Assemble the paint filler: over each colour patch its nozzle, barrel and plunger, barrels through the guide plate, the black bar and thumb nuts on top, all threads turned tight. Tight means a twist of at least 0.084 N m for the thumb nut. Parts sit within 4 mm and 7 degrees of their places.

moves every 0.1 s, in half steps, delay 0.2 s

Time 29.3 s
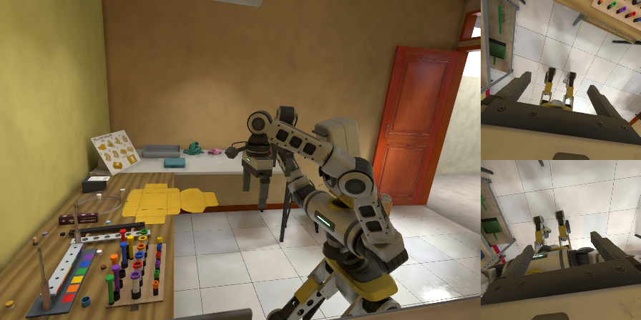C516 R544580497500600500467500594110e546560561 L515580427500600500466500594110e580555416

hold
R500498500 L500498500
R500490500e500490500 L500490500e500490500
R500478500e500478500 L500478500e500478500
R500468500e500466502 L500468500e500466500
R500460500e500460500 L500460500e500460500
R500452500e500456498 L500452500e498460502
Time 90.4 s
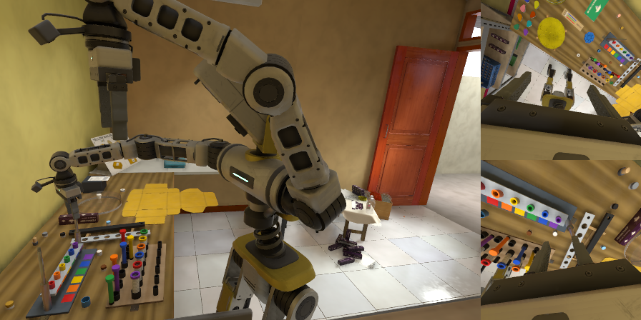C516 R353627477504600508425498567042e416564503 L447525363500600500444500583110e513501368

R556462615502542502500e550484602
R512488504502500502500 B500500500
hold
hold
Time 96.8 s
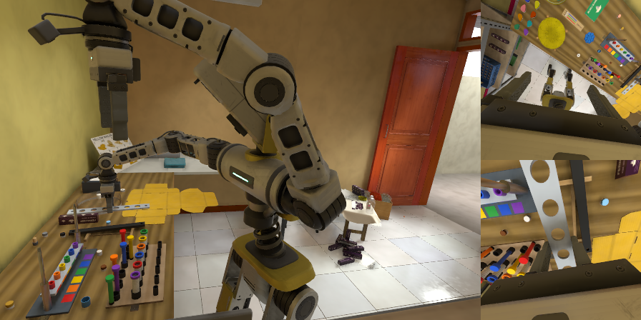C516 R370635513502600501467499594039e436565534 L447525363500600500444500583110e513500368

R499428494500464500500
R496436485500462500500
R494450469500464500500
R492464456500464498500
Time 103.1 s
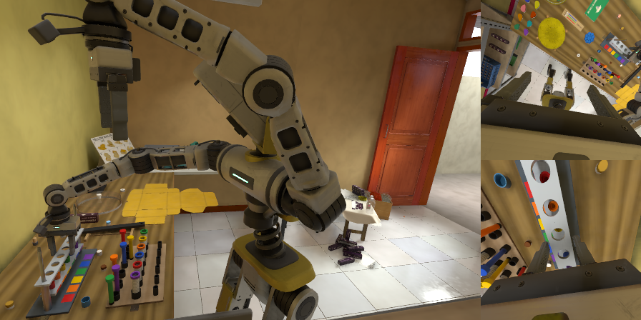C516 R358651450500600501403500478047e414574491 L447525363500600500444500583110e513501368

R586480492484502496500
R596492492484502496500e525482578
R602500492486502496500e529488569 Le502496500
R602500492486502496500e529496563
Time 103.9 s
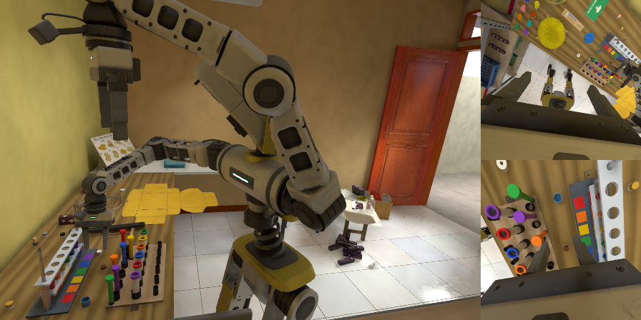C516 R394643447503598481402499481047e424569520 L447525363500600500444500583110e513501368

R598502492486502496500
R592508491484502496500
R574518494488500496500
R543528498494500497500
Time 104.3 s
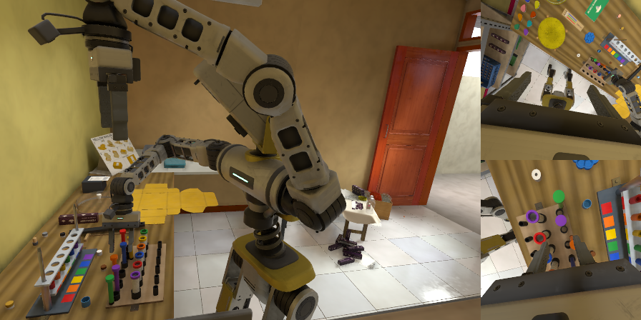C516 R415644445504596471402499483047e430569528 L447525363500600500444500583110e513501368

R518526499
R504514499
R500504500
hold
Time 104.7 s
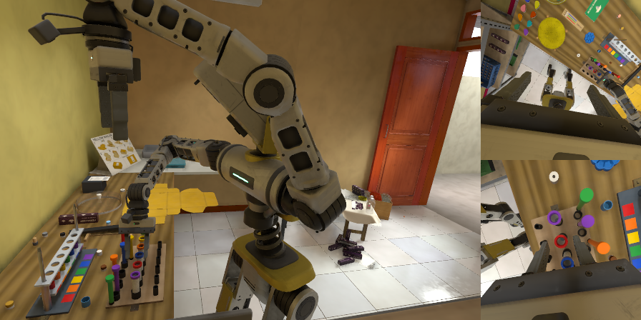C516 R423649444506594467401500483047e431571529 L447525363500600500444500583110e513501368

hold
R500516500
R500532500
R500536498
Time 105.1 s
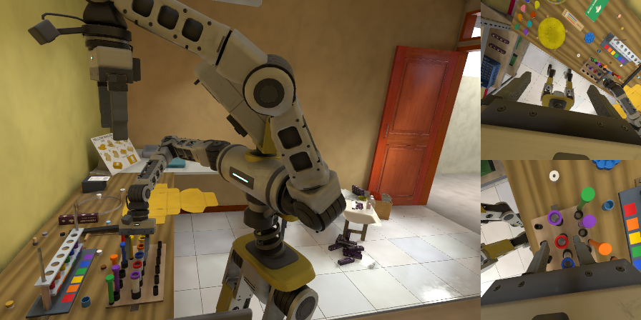C516 R423650444506594467401500483047e431571528 L447525363500600500444500583110e513501368

R500530500
R500516500
hold
R500500500
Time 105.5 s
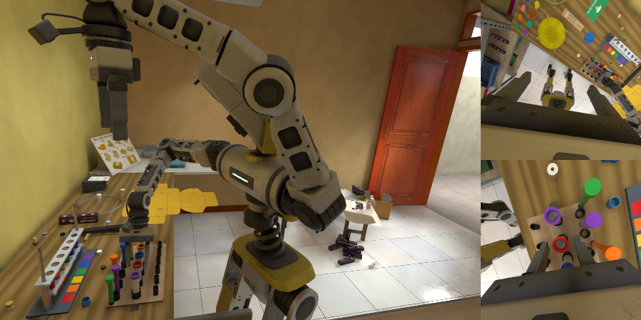C516 R423656444506594467401500483047e430573527 L447525363500600500444500583110e513501368

hold
R500500500500500500473
hold
hold
hold
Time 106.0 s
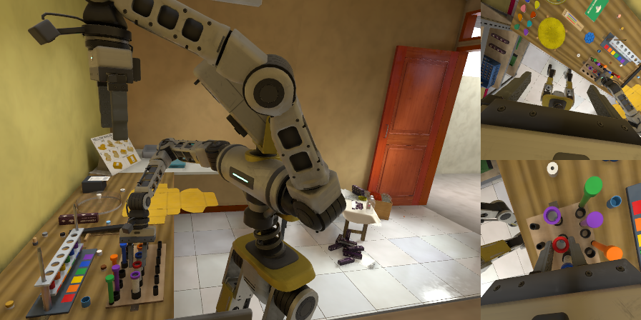C516 R423656444506594467401500483029e430573527 L447525363500600500444500583110e513501368

R500494500
R500470500
R498442500
R496414497
R489398494
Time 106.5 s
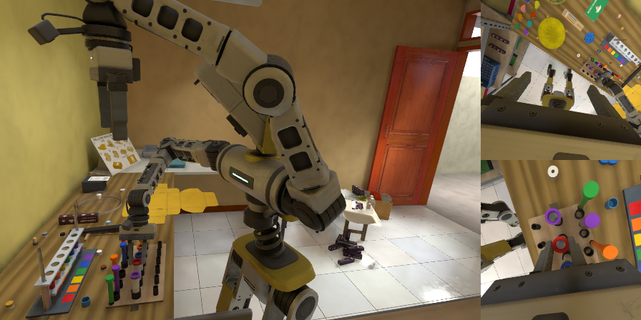C516 R423650444506594467401500483029e431571528 L447525363500600500444500583110e513501368

R467400489499500504500
R446412482499500506500e487478490
R421442471499500510500
R402472464498500514500
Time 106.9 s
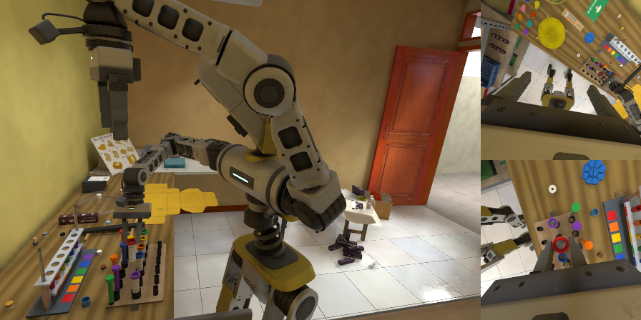C516 R416629442503594467401497483029e431566529 L448525363500600500444500583110e513501368

R392492462498500516500
R391496460498500516500
R391500460498500516500
R391502460495500518500
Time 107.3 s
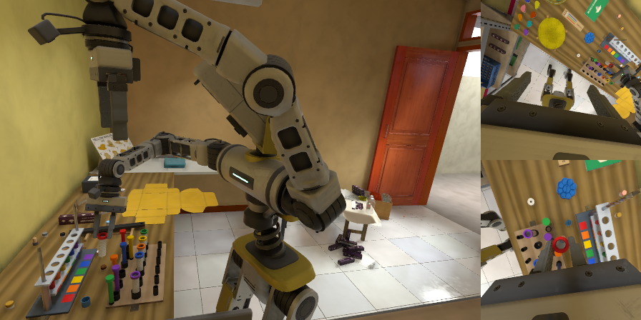C516 R394625434494594466402487483029e424566519 L447525363500600500444500583110e513501368

R394508463495500518500e472504443
R402516466498500516500
R434528479
R469538490499502506500
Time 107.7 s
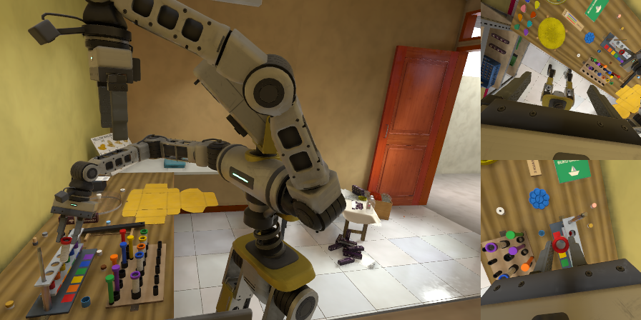C516 R372626426484592463404476483029e418568507 L447525363500600500444500583110e513501368

R490528499
R498512500
hold
hold
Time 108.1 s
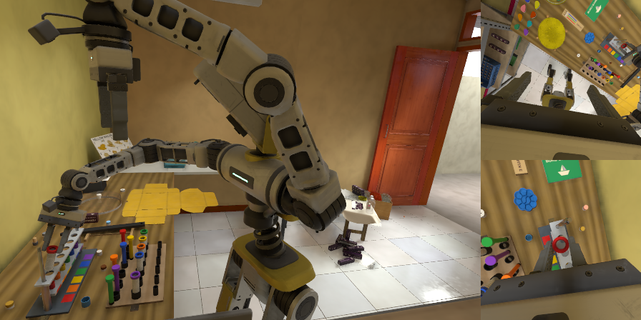C516 R368632424481591463405474484029e417570504 L447525363500600500444500583110e513501368

hold
R500512500
R500522500498498500500
R502522500
R504512501
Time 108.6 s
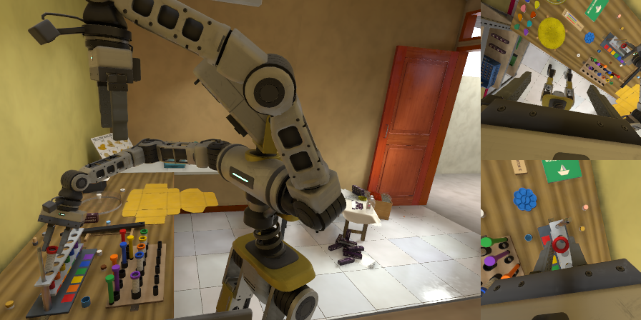C516 R368633424481591463405474483029e417571504 L447525363500600500444500583110e513501368

R498506500502500488500
R490506499505502477500
R482512497507502467500
R480520497507500467500
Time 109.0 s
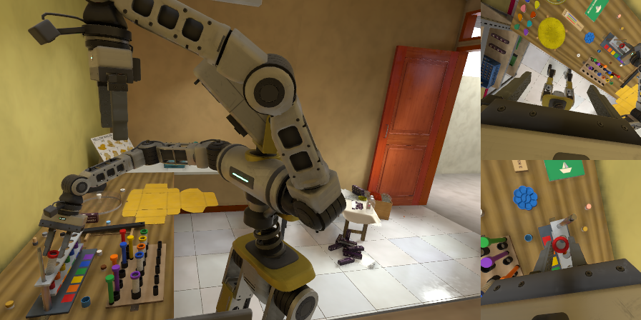C516 R367636424487592463404480483029e416572500 L448525363500600500444500583110e513501368

R488528496503500478500
R496536497
R498542500
R500544500
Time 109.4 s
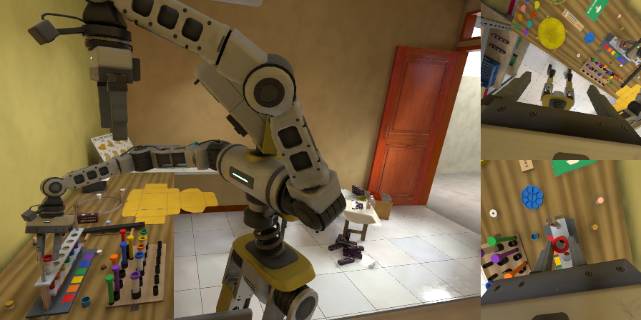C516 R364641423505594466401500483029e414576489 L447525363500600500444500583110e513501368

R500556502
R499560504e502518488
R501538506
R501512506
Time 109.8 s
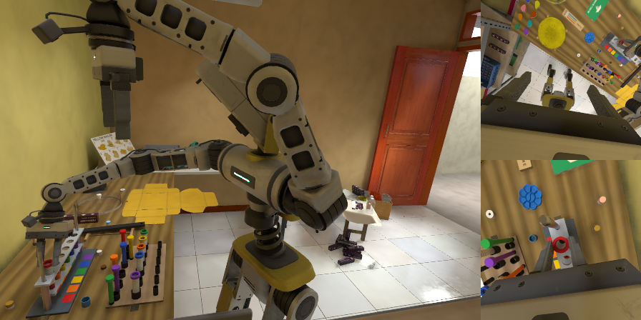C516 R364643423505593464401499483029e414577488 L449525363499600500444500583110e513500368

R501506506
hold
hold
hold
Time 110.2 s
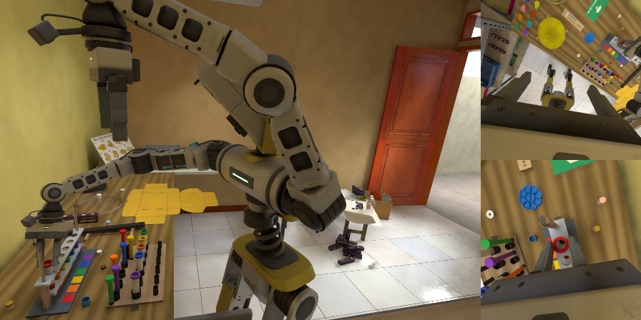C516 R364643423505593465401499483029e414576489 L447525363500600500444500583110e513501368

R501506504504500499517
hold
hold
hold
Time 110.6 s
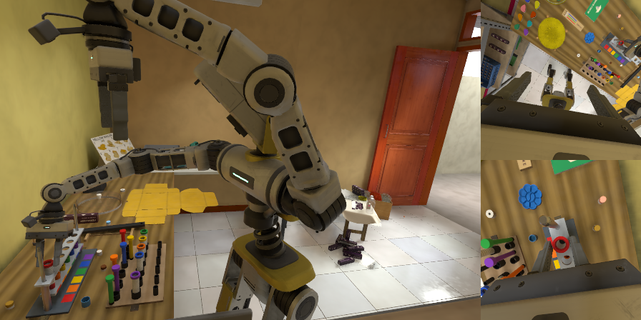C516 R364644423505594466401499483046e414577489 L447525363500600500444500583110e513501368

R500494502
R501472504504500501500
R508450511508500501500
R539458536512500502500
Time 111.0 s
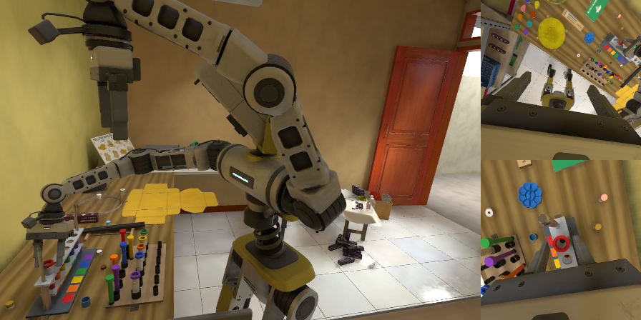C516 R365643424505594467401500483046e414575490 L447525363500600500444500583110e513501368

R568478562516500502500e518470587
R582494574516500502500e523474590
R586500575514500502500
R588502575514500502500
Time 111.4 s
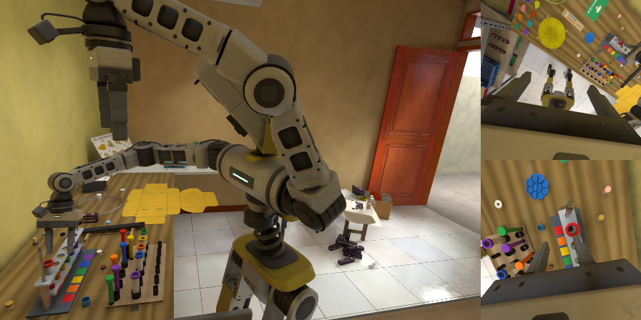C516 R374636433503597476401499483046e417569505 L447525363500600500444500583110e513501368

R586502577516500500500
R586502577516500500500
R586502577514500500500
R588502577514500500500
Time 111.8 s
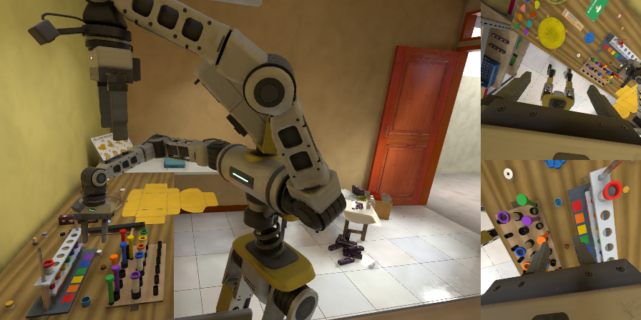C516 R393636449501599487401499483046e425567522 L447525363500600500444500583110e513501368

R585508573514500500500
R572532563514500500500
R556554548512498500500
R530560529
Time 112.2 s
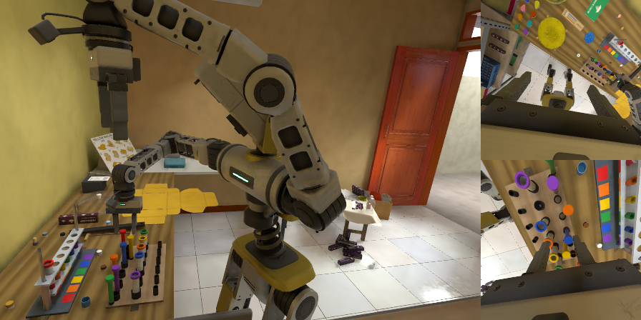C516 R411637465500600497401499483046e436566534 L448525363500600500444500583110e513501368

R512552512
R502530502500500500500
R500510500
hold
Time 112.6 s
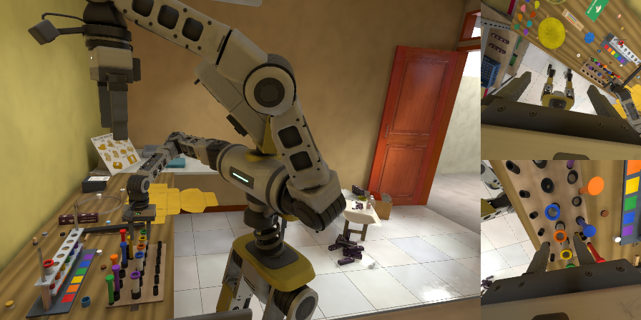C516 R417649471500600501402500482046e436567534 L447525363500600500444500583110e513501368

hold
R500516498
R500532500
R500536500
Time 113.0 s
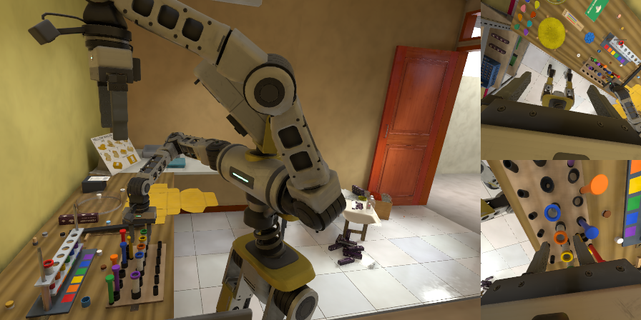C516 R417650471500600501402500482046e436568534 L448525363500600500444500583110e513501368

R500528500
R500516500
hold
hold
